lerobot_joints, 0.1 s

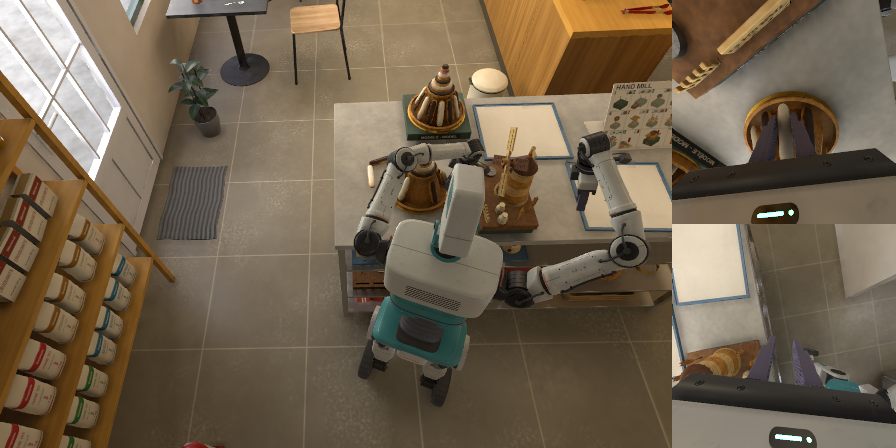R joints 161 44 -130 89 -59 115 117, 381 -366 391, 1 -26 -97, -100 -4 0, 32. L joints 110 -1 -120 62 -68 84 -39, 554 55 100, 7 22 -97, -100 7 -5, 24. Torso joints 373. Base. Camera -625 44 1565, 48 22 -85, 35 -94 -4
{"right_j1.pos": 161.0, "right_j2.pos": 44.0, "right_j3.pos": -130.1, "right_j4.pos": 88.7, "right_j5.pos": -58.9, "right_j6.pos": 115.4, "right_j7.pos": 116.7, "right_grip.pos": 25, "left_j1.pos": 110.1, "left_j2.pos": -0.5, "left_j3.pos": -119.5, "left_j4.pos": 61.5, "left_j5.pos": -68.1, "left_j6.pos": 83.6, "left_j7.pos": -39.3, "left_grip.pos": 19, "t1.pos": 373.2, "forward.pos": 0.0, "left.pos": 0.0, "turn_left.pos": 0.0}

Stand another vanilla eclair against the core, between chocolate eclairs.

{"right_j1.pos": 161.0, "right_j2.pos": 44.0, "right_j3.pos": -130.0, "right_j4.pos": 88.7, "right_j5.pos": -58.9, "right_j6.pos": 115.4, "right_j7.pos": 116.7, "right_grip.pos": 25, "left_j1.pos": 109.8, "left_j2.pos": -0.1, "left_j3.pos": -119.7, "left_j4.pos": 62.0, "left_j5.pos": -68.3, "left_j6.pos": 83.2, "left_j7.pos": -39.2, "left_grip.pos": 16, "t1.pos": 373.2, "forward.pos": 0.0, "left.pos": 0.0, "turn_left.pos": 0.0}
